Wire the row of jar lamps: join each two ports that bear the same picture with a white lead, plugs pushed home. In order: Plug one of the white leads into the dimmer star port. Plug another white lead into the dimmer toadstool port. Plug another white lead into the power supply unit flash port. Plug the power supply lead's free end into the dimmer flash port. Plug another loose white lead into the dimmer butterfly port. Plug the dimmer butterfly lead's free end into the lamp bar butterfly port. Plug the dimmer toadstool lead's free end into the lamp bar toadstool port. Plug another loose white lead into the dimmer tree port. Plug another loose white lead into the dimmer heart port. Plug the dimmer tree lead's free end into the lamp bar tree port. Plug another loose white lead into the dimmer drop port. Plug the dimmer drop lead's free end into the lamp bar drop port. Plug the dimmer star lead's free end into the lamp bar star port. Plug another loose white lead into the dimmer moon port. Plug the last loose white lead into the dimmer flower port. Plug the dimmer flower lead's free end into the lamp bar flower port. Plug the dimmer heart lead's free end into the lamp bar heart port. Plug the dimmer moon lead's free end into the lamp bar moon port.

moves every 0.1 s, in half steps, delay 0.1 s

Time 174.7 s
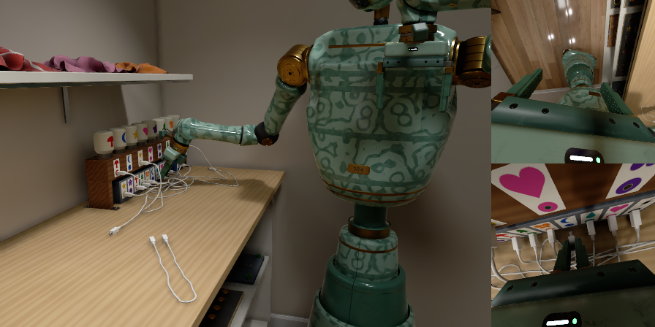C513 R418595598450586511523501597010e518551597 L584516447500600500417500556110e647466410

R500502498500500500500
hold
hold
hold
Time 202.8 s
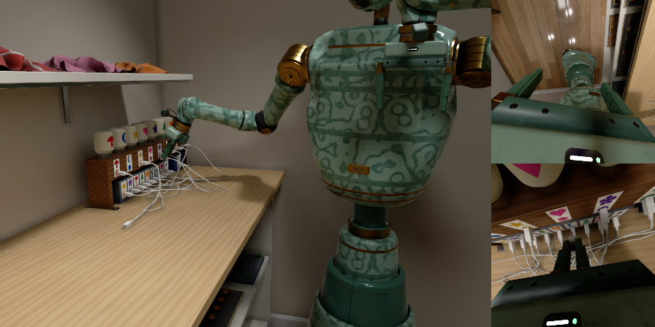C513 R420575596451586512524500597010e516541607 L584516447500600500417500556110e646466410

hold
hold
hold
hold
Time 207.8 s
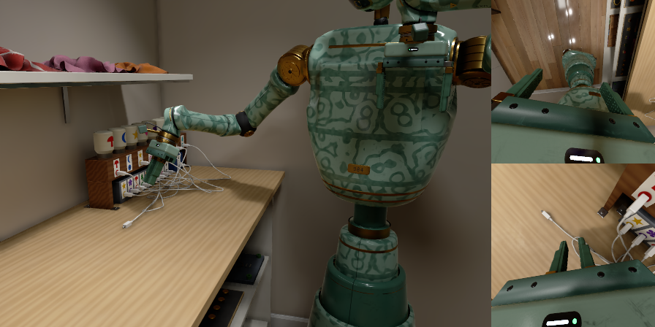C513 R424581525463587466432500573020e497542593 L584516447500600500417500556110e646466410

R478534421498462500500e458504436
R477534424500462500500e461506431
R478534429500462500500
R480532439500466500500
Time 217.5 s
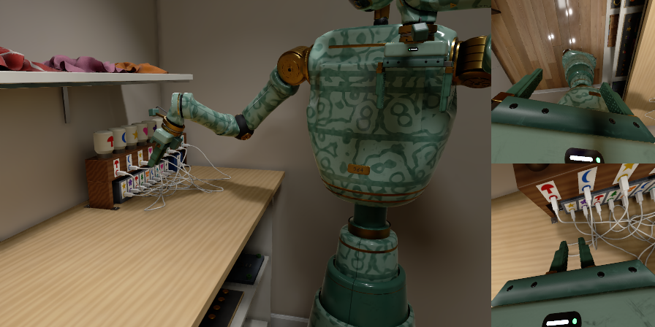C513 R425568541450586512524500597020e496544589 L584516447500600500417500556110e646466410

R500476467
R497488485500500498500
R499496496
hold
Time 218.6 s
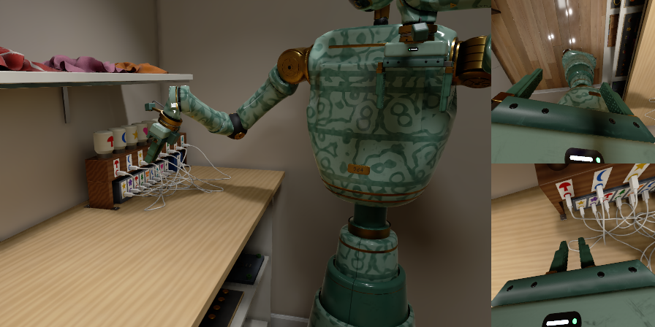C513 R425564535451587512523500597020e490543584 L584516447500600500417500556110e646466410

done
